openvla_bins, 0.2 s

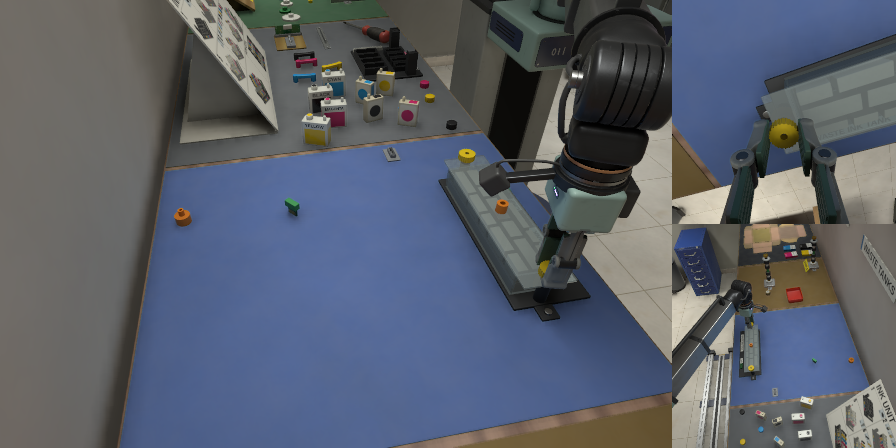R 259 50 557, 3 75 66, 12 -66 74, 25. Base. Camera 480, -2 -75 -66

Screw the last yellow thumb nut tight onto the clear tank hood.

128 128 128 130 188 182 59 128 128 128
